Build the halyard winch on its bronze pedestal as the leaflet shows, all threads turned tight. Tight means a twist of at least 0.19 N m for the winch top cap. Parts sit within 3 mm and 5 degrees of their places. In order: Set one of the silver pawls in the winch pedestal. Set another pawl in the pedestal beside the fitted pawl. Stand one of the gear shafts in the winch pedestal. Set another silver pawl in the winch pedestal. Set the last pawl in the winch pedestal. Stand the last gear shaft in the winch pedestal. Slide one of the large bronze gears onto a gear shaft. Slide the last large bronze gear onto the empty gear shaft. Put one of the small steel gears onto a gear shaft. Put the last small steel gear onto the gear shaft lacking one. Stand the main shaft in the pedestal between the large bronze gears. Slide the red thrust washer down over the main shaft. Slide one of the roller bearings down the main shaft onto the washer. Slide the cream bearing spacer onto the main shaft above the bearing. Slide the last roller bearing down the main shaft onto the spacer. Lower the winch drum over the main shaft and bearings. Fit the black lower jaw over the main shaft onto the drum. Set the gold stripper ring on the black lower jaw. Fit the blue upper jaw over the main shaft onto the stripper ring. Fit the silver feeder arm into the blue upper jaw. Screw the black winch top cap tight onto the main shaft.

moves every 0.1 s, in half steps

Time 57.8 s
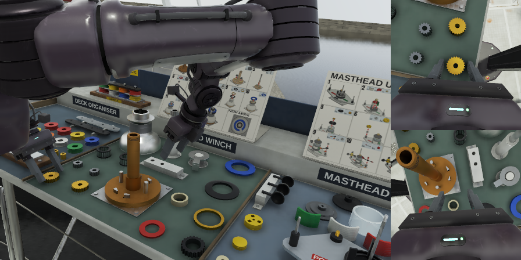C521 R492594443466591525560500580057e529504356 L406622447552583479463500407057e309520452

Le502506501
hold
hold
hold
L498496499
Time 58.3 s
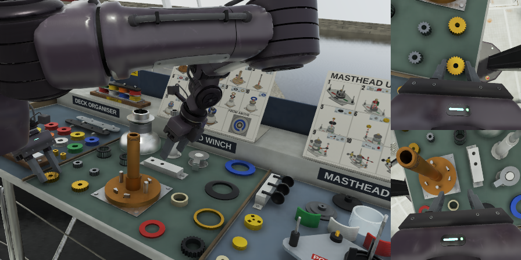C521 R492594443466591525560500580057e529504355 L406623447552583480463500407044e309520452

L498478499
L505458499
L534456494
L562462493
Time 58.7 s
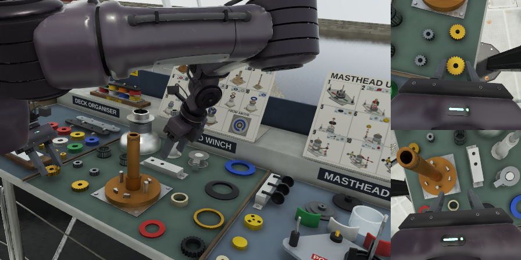C521 R492594443466591525560500580057e529504355 L408616447552583480463500407044e309519452

L588466492
L603470491498500499500
L608474490e596500554
L608478490
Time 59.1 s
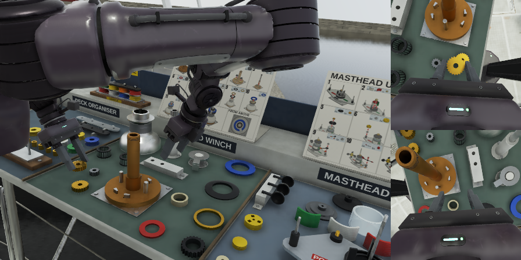C521 R492594443466591525560500580057e529504356 L430610446552583479463499407044e326520463

L607480489
L600486487
L591492491
L574498493
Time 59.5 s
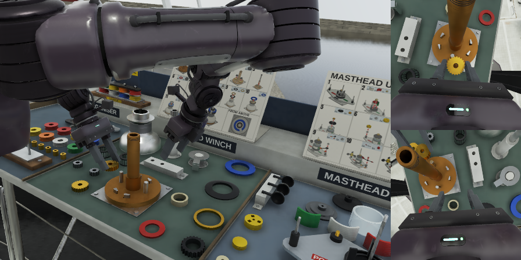C521 R492594443466591525560500580057e529504355 L453608444552583479463499407044e348521470

L540498496
L510498499
hold
hold
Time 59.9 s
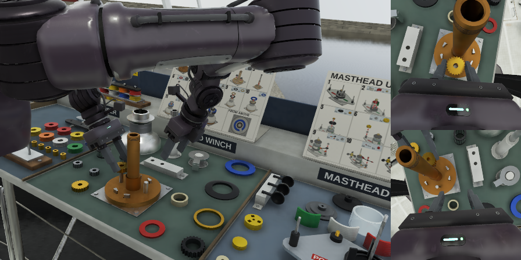C521 R492594443466591525560500580057e529504355 L459608443552583479463500407044e353522470

hold
L498498499
L498502499502500501500
L497508501
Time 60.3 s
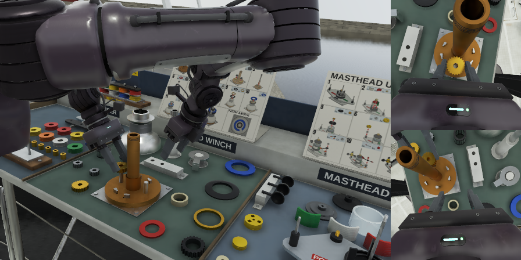C521 R492594443466591525560500580057e529504355 L458608443552583479463500407044e353522470

L496514500
L497516498
L498522499
L498534499
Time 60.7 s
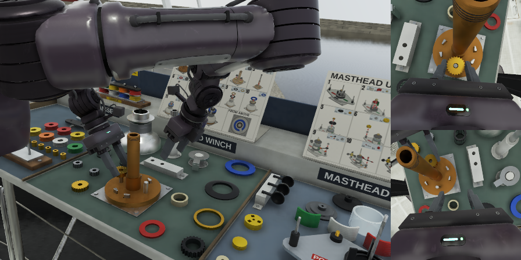C521 R492594443466591525560500580057e529504355 L458612443552583480463500407044e354524470

L498536499
L497526498
L497512498
hold
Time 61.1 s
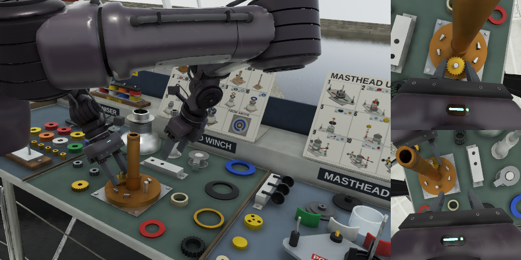C521 R492594443466591525560500580057e529504355 L458618443552583479463500407044e355528469

L497500501
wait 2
L498500499500500500510
L498500499500500500508
hold
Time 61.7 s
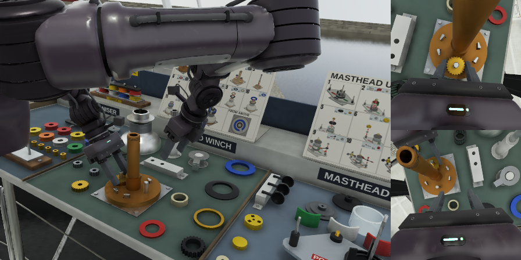C521 R492594443466591525560500580057e529504355 L458618443552583479463500407044e355528469

hold
hold
hold
L498486499e503488502
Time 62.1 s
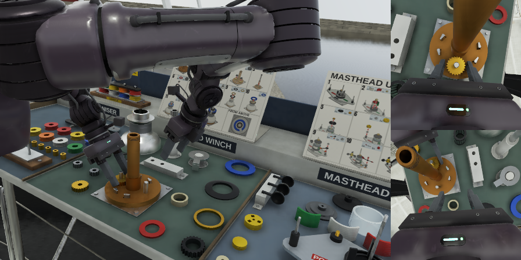C521 R492594443466591525560500580057e529504355 L458619443552583479463500407052e355528469

L498466499
L482456508502500501489
L452460525502500504500
R483496513498500496500 L428470548501500505500
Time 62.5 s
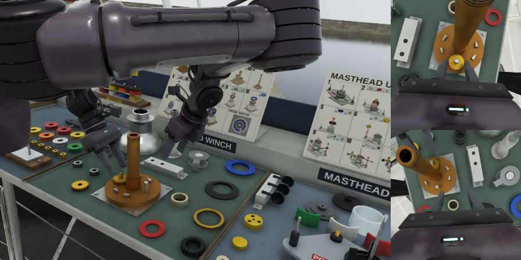C521 R492594443466591525560500580057e529504355 L454611446550584480463500407041e350522470

R456492539494500490500 L415480568503500506500
R432490560492498486500 L410486586504502509500
R416490567489498484500 L406490596504502509500
R404496557488500486500 L408494597502500508500e452476488
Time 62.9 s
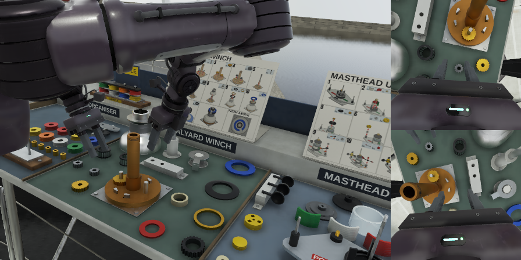C521 R479592454474595519559500581057e522501374 L435607464545587482462501407041e335516467

R392502538491502488500 L411496592502500508500e462476489
R386512512495502492500 L422494584504500509500
R386520488499502497500 L432494571504500509500
R390532470505502503500 L453496549503500506500
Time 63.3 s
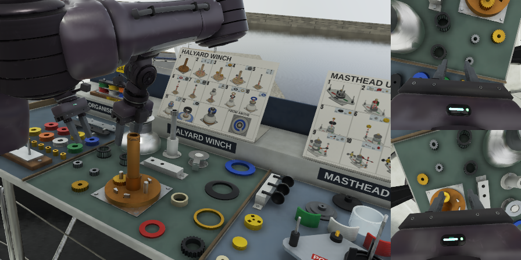C521 R454595459481597514560500580057e510502391 L417607483540590484462500407041e327512464

R398546456510502511500e491534515 L481498521
R411556445515500518500e509552496
R426560440518498525500e529566475
R441558439520498528500e535572460
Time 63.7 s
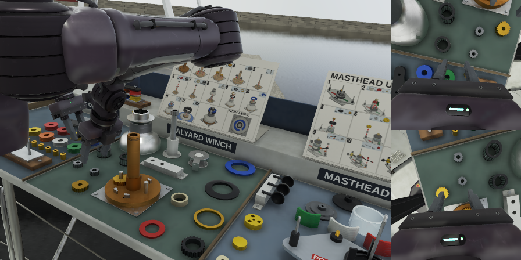C521 R434607448469592524560500580057e511513391 L414607486539591484462500407041e327512464

R455554446522498529500e537570450
R472540460517500522500
R489518479507500511500
R499502495
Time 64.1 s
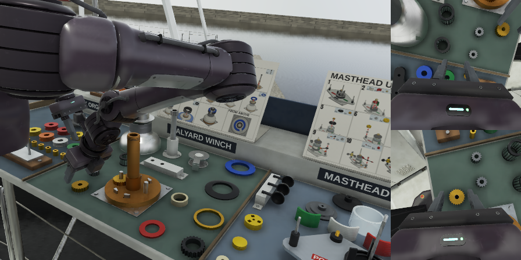C521 R427616440456583534560500580057e517524383 L414607486539591485462500407041e327512464

hold
hold
hold
hold
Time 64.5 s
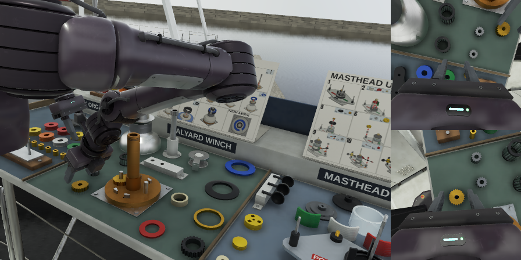C521 R427616440455583533560500580057e517524383 L414607486539591484463500407041e327512464

R502498497 L503496495
L503496495
hold
hold
R502506497
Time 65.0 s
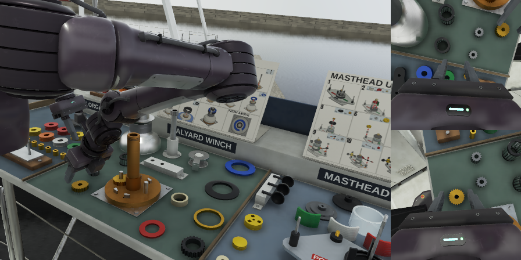C521 R428616440455583533560500580057e517524383 L415606486539591484463500407041e327512464

R502514497
R502522497
R502524497503498499500
R502522497
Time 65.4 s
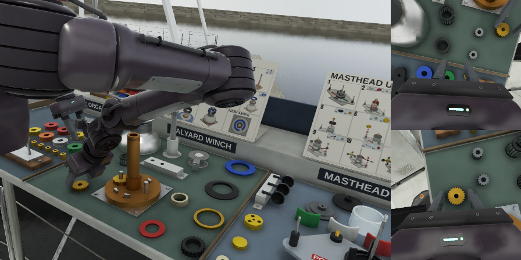C521 R428620440455583534560500580057e517526383 L415606486539591484463500407041e327512464

R501518498500500500476
R501510498
R501502498
hold
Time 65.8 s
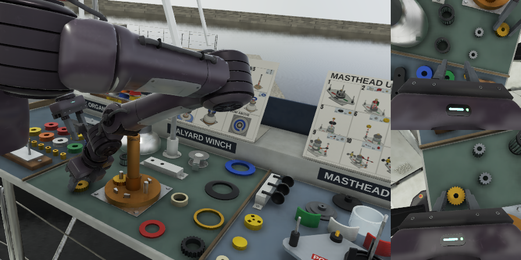C521 R428623440455583533559500580044e516528383 L415607486539591484463500407041e327512464

hold
hold
R502496497
R502478497
R502458492502502501500
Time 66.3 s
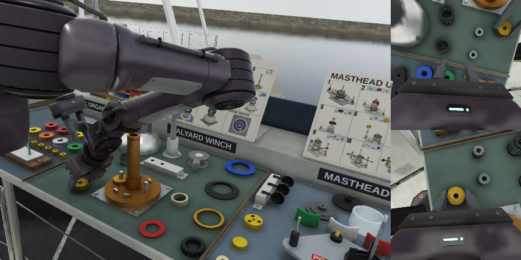C521 R428620440455583534560500580044e517527383 L415607486539591484463500407041e327512464

R518454462502510501500
R539458430500518500500
R568462420502518501500
R595466426503514502500
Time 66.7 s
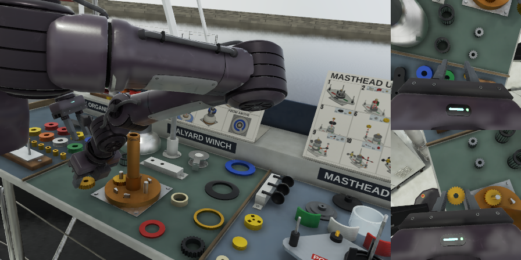C521 R439611426459582540569499573044e526522367 L415606486539591484463500407041e327512464

R614470449e537460362
R620476473499498502500
R617482506497492501500
R607490535498488499500
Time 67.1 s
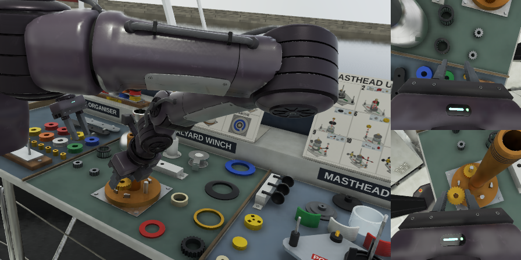C521 R465606423458582539567500574044e531514341 L415606486539591485463500407041e327511464

R584500559499484497500
R558508567499482497500
R528506542
R506500513
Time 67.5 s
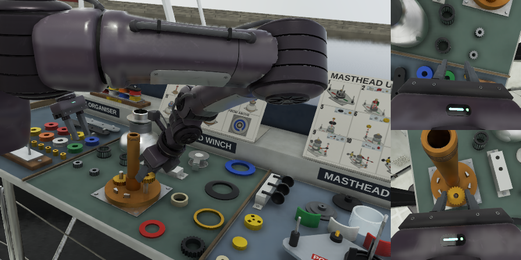C521 R476608434455583534560500580044e531513348 L415607486539591484463500407041e327511464

R498498496501500498500
hold
hold
R499506497
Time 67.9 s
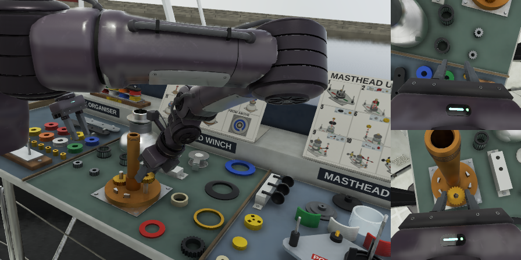C521 R475608433455583534560499580044e531513348 L415606486539591485463500407041e327511464

R498514496497500501500
R498516496
R499516497
R499528497e497508517
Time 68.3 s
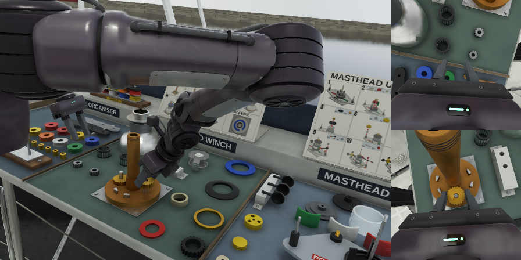C521 R475612433455583533560500580044e531514349 L415606486539591484463500407041e327511464

R499538497e497514521
R499532497e497514517
R499520497e497506512
Re498502511
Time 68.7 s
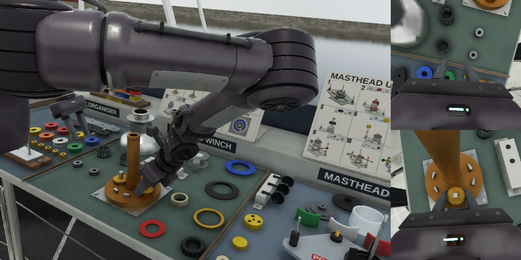C521 R475618433455583533560500580044e530516352 L415606486539591484463500407041e327511464

hold
R500500496
hold
R499500497500500500510
R499500497500500500509
hold
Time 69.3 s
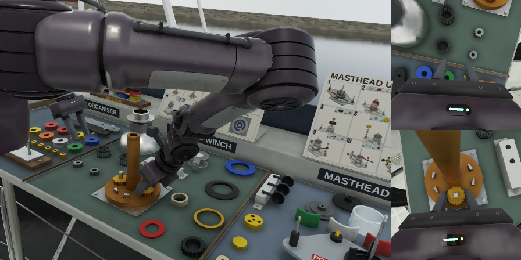C521 R475618433455583534560500580043e530517352 L415606486539591485463500407041e327511464

hold
hold
hold
R499494497
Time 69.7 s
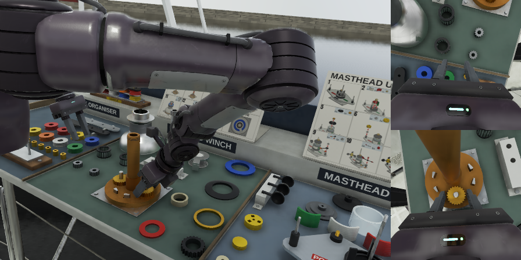C521 R475618433455583533560500580052e530517353 L415606486539591484463500407041e327511464

R499478497
R499458497500502500489
R503444488500512500500
R501442475502526501500
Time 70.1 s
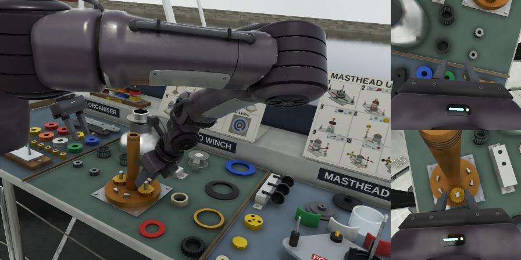C521 R476609432458583536565500576041e531514347 L415607486539591484463500407041e327511464

R478460462503534502500
R448482455505538503500
R421500465505538503500
R405512481502538504500
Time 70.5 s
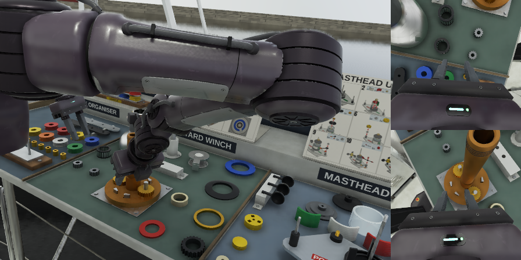C521 R463606424468581550584500554041e531516337 L415606486539591485463500407041e327511464

R395518508502534504500e493536598
R394520535503528502500e479542638
R403522559501520498500
R417520578499514497500
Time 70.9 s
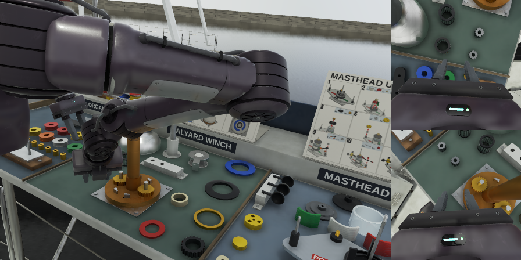C521 R441611433478580556593500537041e526525365 L415607486539591484463500407041e327512464

R434516596497506498500
R454514605494500499500
R475512601494494499500
R491512585497492498500
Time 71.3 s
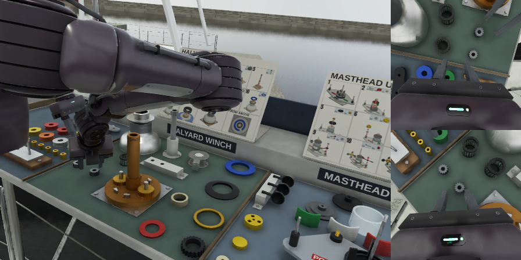C521 R432615456479583552592500538041e513530387 L414607486539591484463500407041e327511464

R501506549498494499500
R501498514
hold
hold
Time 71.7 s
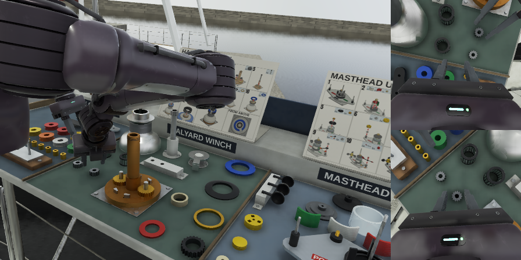C521 R432615460478583551592500540041e510530390 L415606486539591485463500407041e327511464

R502506497
R503516499
R501524498
R502526497
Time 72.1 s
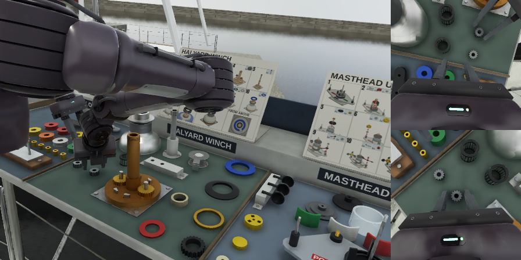C521 R432619460478583551592500540041e509531390 L415607486539591484463500407041e327511464

R502522497
R500518496502500501475
R499510497
R501504498
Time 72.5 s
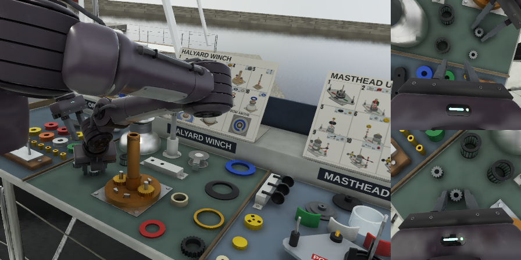C521 R432623460478583552592500540039e509534390 L415606486539591484463500407041e327511464

hold
hold
hold
R502494497
R502476497
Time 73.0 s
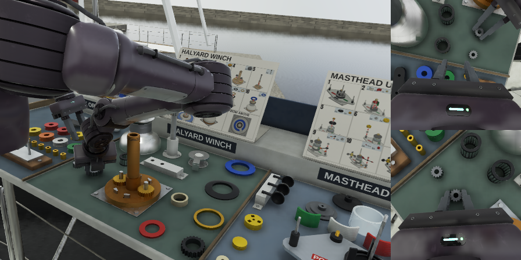C521 R432623460477583552592500540028e509534389 L415607486539591484463500407041e327512464

R501458491e506476501
R502458453502504501500e521476484
R508464412504504500500
R523470386506502501500
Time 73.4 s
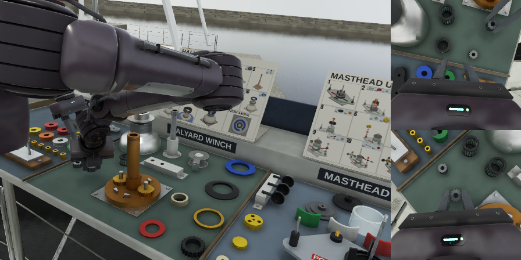C521 R433614451478582553592500538028e515529385 L414607486539591484463500407041e327512464

R541474380505498503500
R561480392503488502500
R582480412502480501500
R601480439500472500500
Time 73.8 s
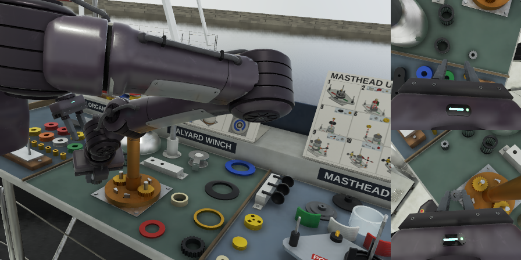C521 R446609428473580554589500545028e529523358 L415606486539591485463500407041e327512464

R609482465498466499500
R606486493497460498500e507458421
R597492520495458497500e500464484
R576500545495460497500e500474539
